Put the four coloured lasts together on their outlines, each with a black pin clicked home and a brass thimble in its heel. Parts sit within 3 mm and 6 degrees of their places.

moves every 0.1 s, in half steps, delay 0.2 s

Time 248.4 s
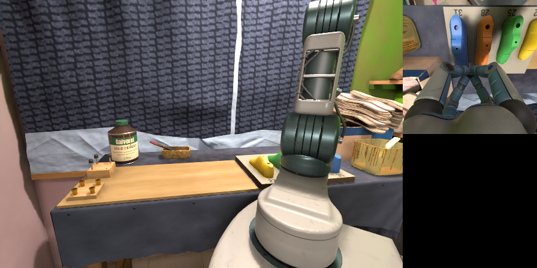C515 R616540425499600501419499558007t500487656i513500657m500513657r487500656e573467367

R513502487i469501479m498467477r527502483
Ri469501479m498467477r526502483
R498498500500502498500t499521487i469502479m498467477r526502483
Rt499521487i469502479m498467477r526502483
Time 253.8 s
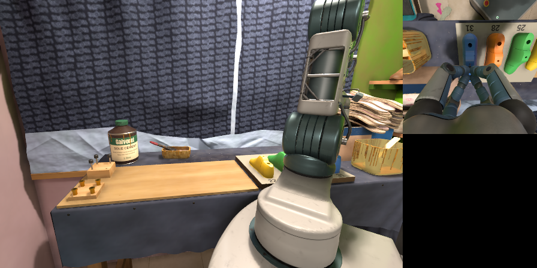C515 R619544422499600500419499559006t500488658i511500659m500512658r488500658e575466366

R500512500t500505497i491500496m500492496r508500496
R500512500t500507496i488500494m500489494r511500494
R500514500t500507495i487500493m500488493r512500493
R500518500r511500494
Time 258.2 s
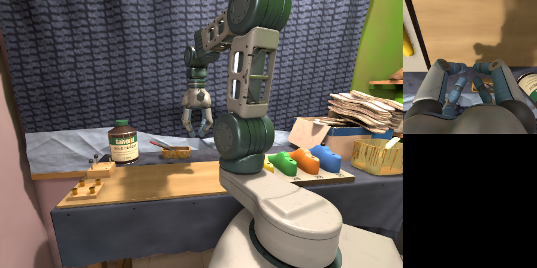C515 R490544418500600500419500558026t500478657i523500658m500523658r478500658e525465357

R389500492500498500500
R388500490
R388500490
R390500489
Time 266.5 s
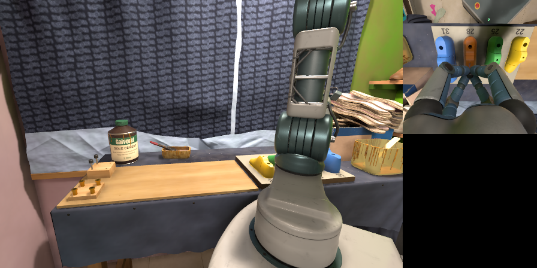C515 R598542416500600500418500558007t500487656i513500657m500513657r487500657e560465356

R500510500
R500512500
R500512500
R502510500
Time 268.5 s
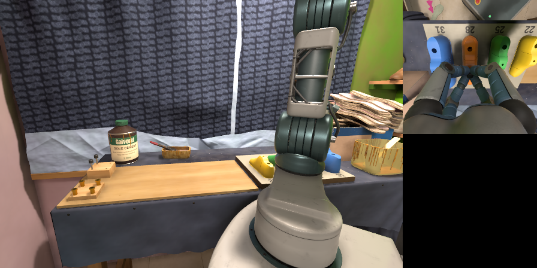C515 R598553416499600502419498558007t500487656i513500657m500513657r487500657e561465358

Rt500517491m500469477
hold
hold
hold
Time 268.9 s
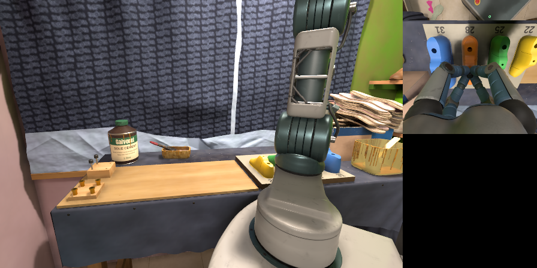C515 R598552416499600502419498558008t500487657i513500657m500513657r487500657e561465357

Rt500512493i477500485m500477485r523500485
Rt500504498i493500496m500493496r507500496
Rt500499500i501500500m500501500r499500500
Rt500497500i503500500m500503500r497500500
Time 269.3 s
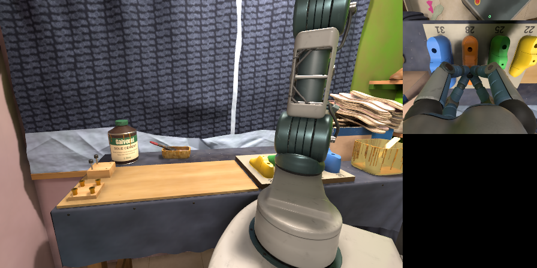C515 R598552416499600502419498558009t500486657i514500657m500514657r486500657e561465357

Rt500495500i504500500m500504500r496500500
Rm500503499
Ri503500500m500503500r497500500
Rm500503500r497500500
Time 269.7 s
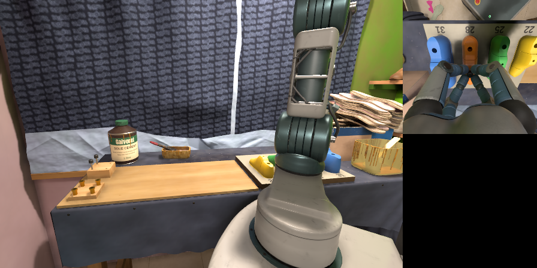C515 R598552416499600502419498558019t500481657i519500657m500519657r482500657e561465357

R500498500t500499500i502500500
R500494500
R500490500
R500488500
R498488500
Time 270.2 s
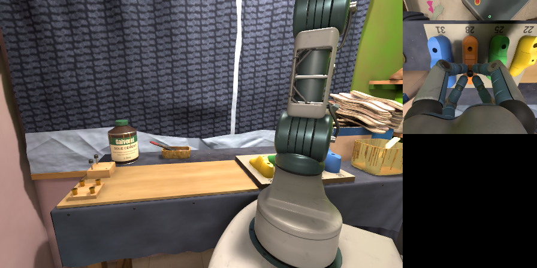C515 R598550416499600502419498558022t500480657i520500657m500520657r480500657e561465357

R498488500498500500500
R500486500
R500488500t500504501i495500500m500495500r505500500
R500488500498500498500
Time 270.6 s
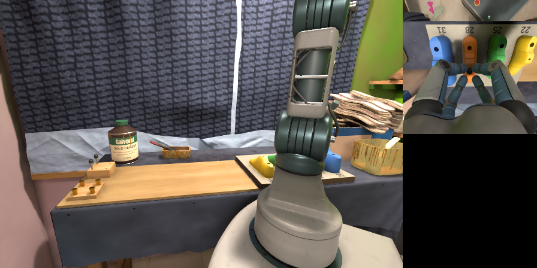C515 R598548416499600501419499558021t500480657i520500657m500520657r480500657e561465357

R500490500t500504500i495500500m500495500r505500500
R500492500t500506500i495500500m500495500r505500500
Rt500506500i495500500m500495500r505500500
R500500500t500505500i495500500m500495500r505500500
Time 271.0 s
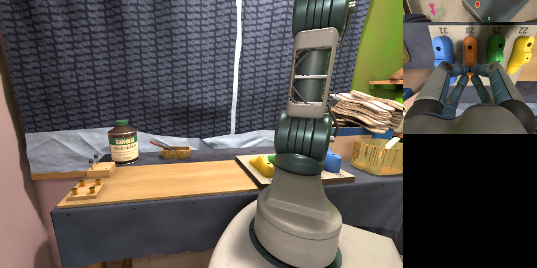C515 R598546416500600500419500558009t500486658i514500658m500514658r486500658e560465357

R500504500t500506500i495500500m500495500r505500500
R500508500t500506500i494500500m500494500r506500500
R500510500t500506499i493500499m500493499r507500499
R500512500t500506496i492500496m500492496r508500496
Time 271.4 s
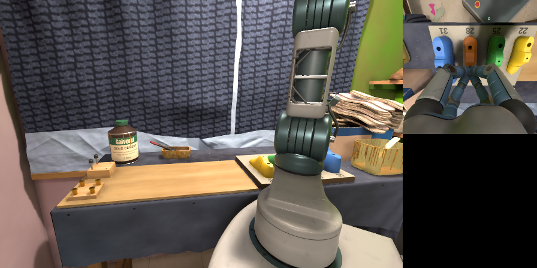C515 R598547416500600500419500558003t500489659i512500659m500512659r488500659e560465357

R500512500t500507496i491500496m500491496r509500496
R500512500t500508497
R498512500t500510496i487500494m500488494r513500494
R498516500
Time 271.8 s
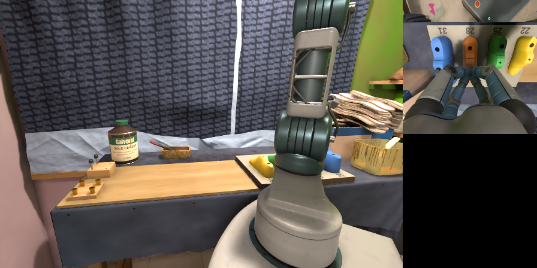C515 R598549416500600500419500558002t500490659i511500659m500511659r489500659e561465357

R500518500
R500518500
R500518498
R500518498
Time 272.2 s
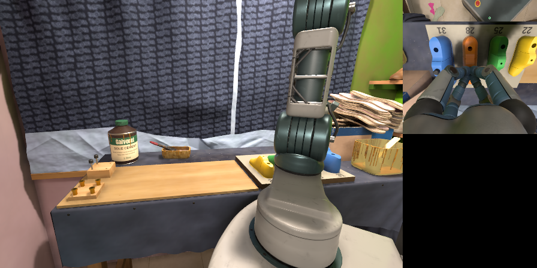C515 R598551416500600500419500558001t500490659i511500659m500510659r489500659e561465358

R500518500
R500518500
R498516500
hold
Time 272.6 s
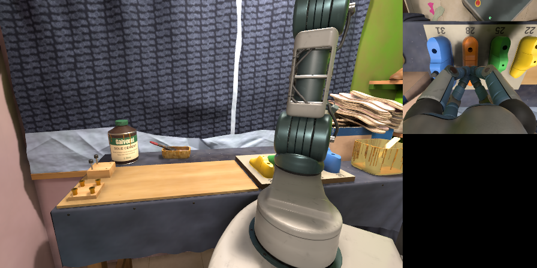C515 R598553416500600500419500558001t500490659i511500659m500510659r489500659e561465359

hold
R498498500t500508495i489500494m500489494r511500494
R494486501t500505497i493500497m500494497r507500497
R476470504t500499499i500500499m500501499r500500499
R456460507t500488498i512500498m500513498r488500498
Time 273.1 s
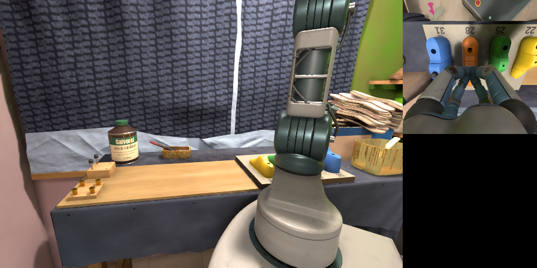C515 R598553416500600500419500558002t500490659i511500659m500511659r489500659e561465358

R433468511t500487499m500511499
R413482513t500490499m500509499
R395494513
R387498512
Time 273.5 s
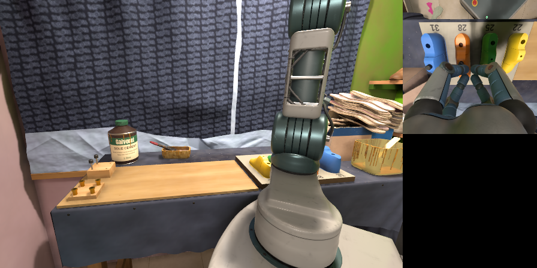C515 R585546418500600500419500559024t500478658i521500658m500521658r479500658e554466355

R386500510
R386500508
R386500504
R385500500
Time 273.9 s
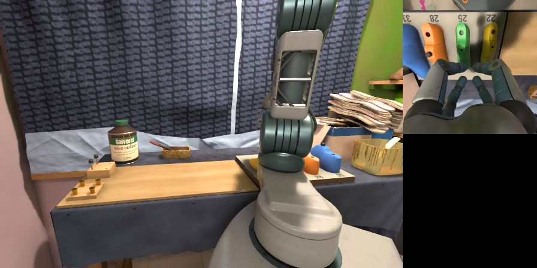C515 R564546420501600500419500559026t500477658i523500657m500522658r477500657e546467351

R387500498
R387500496
R387500492
R386500490
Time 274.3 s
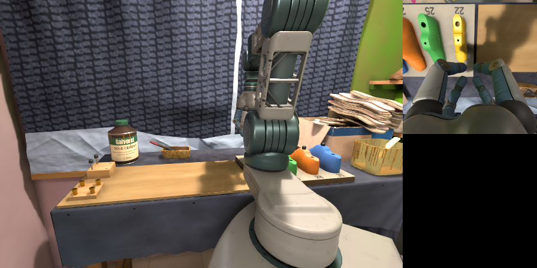C515 R540546421501600500419500559026t500477658i523500657m500522658r477500657e540467350

R388500486
R388500484
R389500479
R389500477
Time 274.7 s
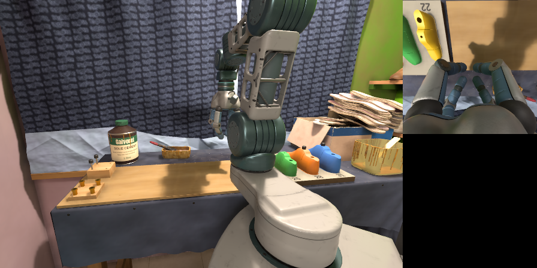C515 R516546418501600500419500559026t500477658i523500657m500522658r477500657e534467350

R391500475
R391500473
R390500469500502502500
R392500465
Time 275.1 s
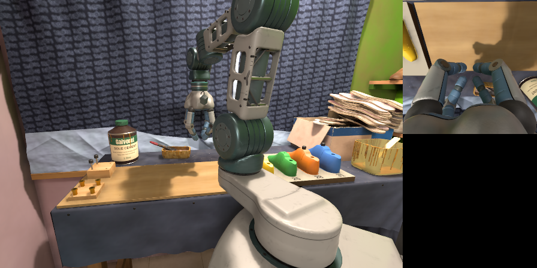C515 R493546413501600500419500559026t500477658i523500657m500522658r477500657e526466352

R394500463
R393500461
R395500457
R396500453
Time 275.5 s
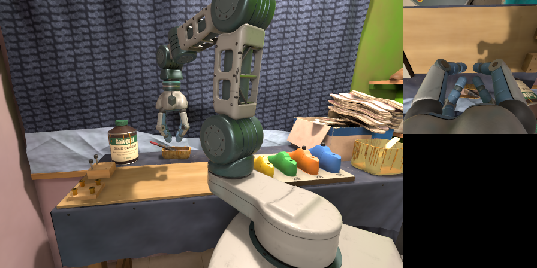C515 R470546406500600500420500559026t500477658i523500657m500522658r477500657e516465354

R398504452
R398512450
R402524450
R408536447
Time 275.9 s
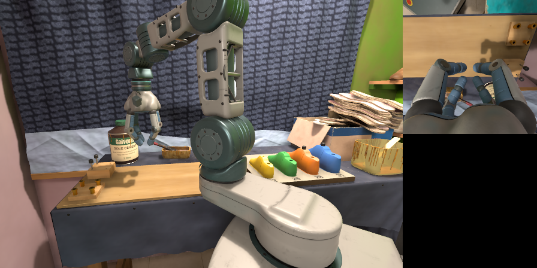C515 R445547395500600500420500559026t500477658i523500657m500522658r477500657e503466354

R416554450
R425566454
R438572462
R453572471
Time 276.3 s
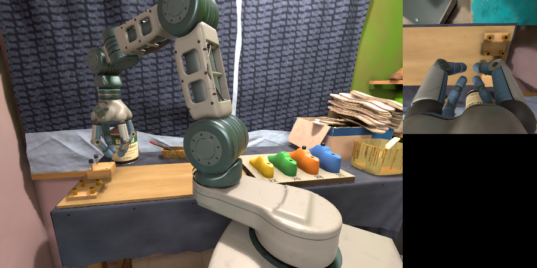C515 R427557384501600500420500559026t500477658i523500657m500522658r477500657e488469354

R472562481
R487550491
R496532498
R500520500
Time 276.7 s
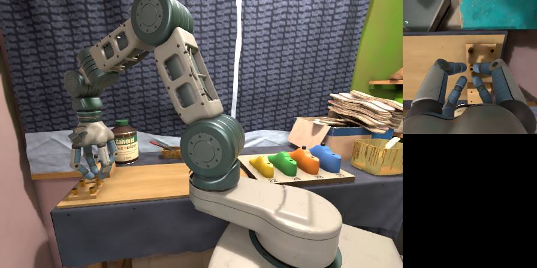C515 R420569379500600500420500559026t500477658i523500657m500522658r477500657e479473354

R502510500
hold
hold
hold
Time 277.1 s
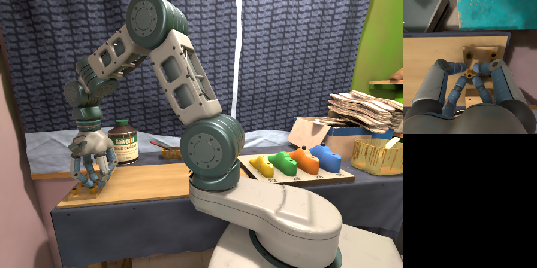C515 R420573379500600500419500559026t500477658i523500657m500522658r477500657e478473355

R500500502
Rt500505500i495500500m500495500r505500500
hold
Rt500506500i495500500m500495500r505500500
Rt500506500i495500500m500494500r505500500
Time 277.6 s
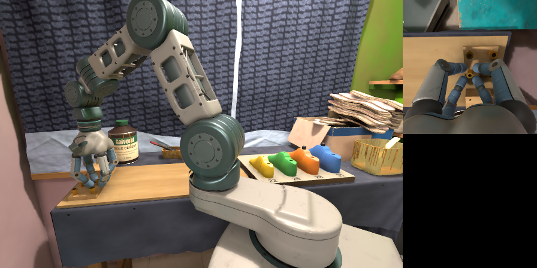C515 R420573379500600500419500559018t500481658i519500658m500519658r481500658e478473355

Rt500506500i495500500m500494500r505500500
Rt500506500i495500500m500494500r505500500
Rt500500499i499500500m500499499r505500500
Rt500505497i493500497m500492496r507500497
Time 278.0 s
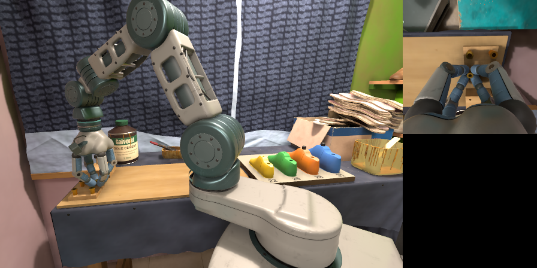C515 R420573379500600500419500559011t500486659i516500658m500515659r485500658e478473355

Rt500510494i486500492m500485491r513500492
Rt500514493i481500489m500480489r518500489
R500500500
Rr515500491
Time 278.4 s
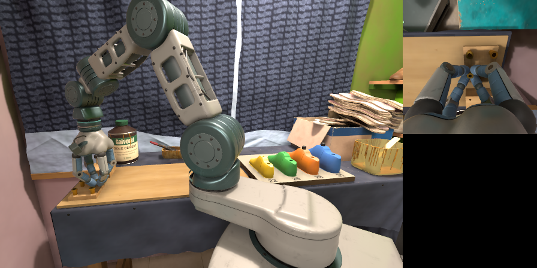C515 R420574379500600500419500559006t500488657i513500657m500513657r488500657e478473355

Rt500510495
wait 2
R502488502
R506472503
R519448512
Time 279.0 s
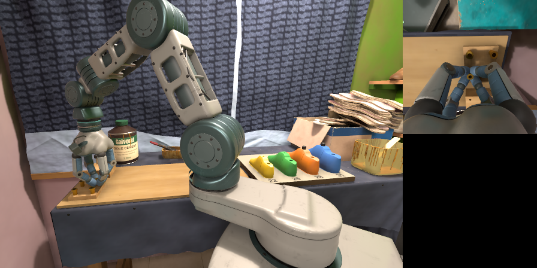C515 R420572380500600500419500559006t500488657i513500657m500513657r488500656e479473355

R533428523
R552420535
R567424543
R577434548
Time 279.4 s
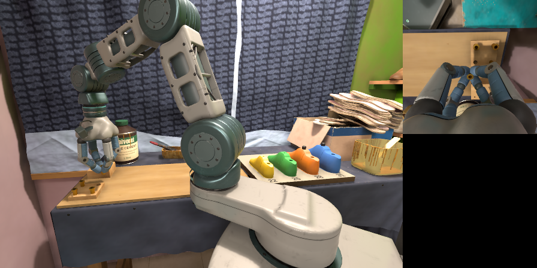C515 R427559384499600500419499559006t500488657i513500657m500513657r488500656e488469354

R584442550
R590454551
R594466550
R600482550
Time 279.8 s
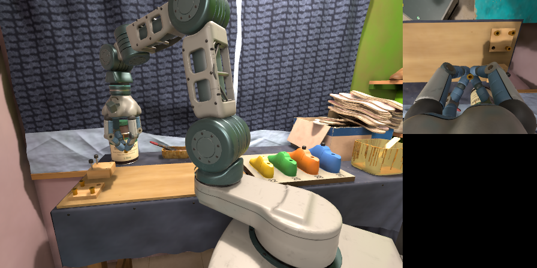C515 R446546395499600500419499559006t500488657i513500657m500513657r488500656e502466354

R602492548
R603498545
R605498543498502498500
R605500541
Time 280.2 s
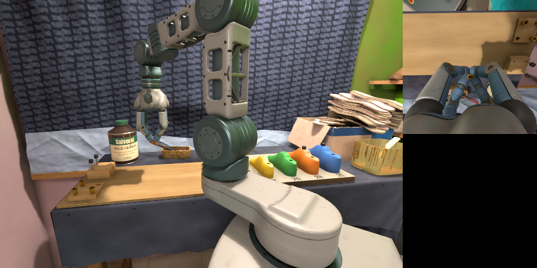C515 R468544405499600500419499559005t500488657i513500657m500513657r488500656e515465353

R607500539500500498500
R608500535
R608500531
R608500529
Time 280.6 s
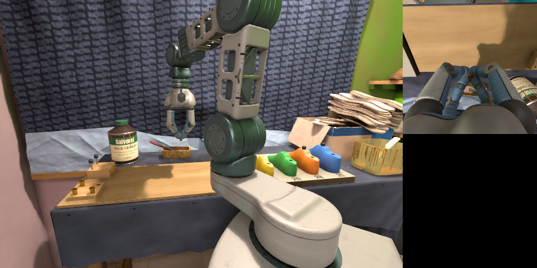C515 R491544413499600500420500559005t500488657i513500657m500513657r488500656e525466352

R609500527
R611500523e542502496
R611500519
R610498515
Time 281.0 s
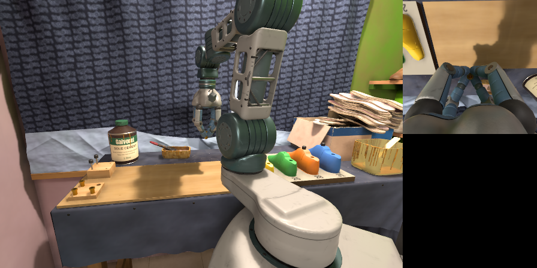C515 R514544418500600500420500560005t500488657i513500657m500513657r488500656e533466351

R610500513
R612500510
R613500506
R613500502
